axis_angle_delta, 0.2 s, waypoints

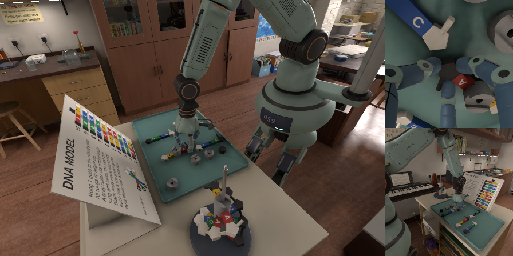R 423 -148 23, 4 -1 -100, 100 5 4, 18, tips 0 -18 146, 15 9 146, -15 7 146. Base. Camera 754 290 520, -51 -62 -60, -75 66 -5

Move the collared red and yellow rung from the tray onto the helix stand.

position: 0.0 0.0 1.3; rotation: -0.23 -0.97 0.05 0.1; gripper: 0.4; thumb: 0.0 1.2 -0.6; index: -1.7 -1.0 -1.0; middle: 1.6 -0.7 -0.8
